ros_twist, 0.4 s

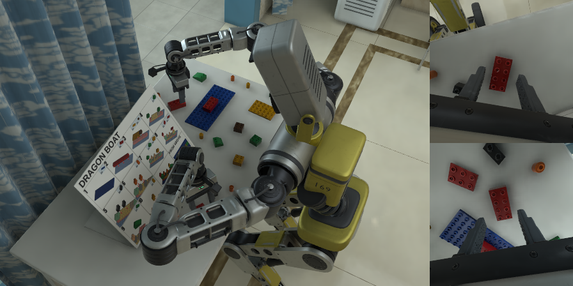R 559 -149 61, -1 0 -100, 81 -59 0, 54. L 243 221 49, -24 13 -96, 47 88 0, 53. Base. Camera -128 811 1274, 30 -54 -79, -88 -48 0

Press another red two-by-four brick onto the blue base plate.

right_twist: {linear: {x: 0.017, y: 0.017, z: -0.029}, angular: {x: 0.00, y: 0.01, z: 0.00}}
right_gripper: {position: 0.054}
left_twist: {linear: {x: 0.000, y: 0.000, z: 0.000}, angular: {x: 0.00, y: 0.00, z: 0.00}}
left_gripper: {position: 0.053}
cmd_vel: {linear: {x: 0.000, y: 0.000}, angular: {z: 0.000}}
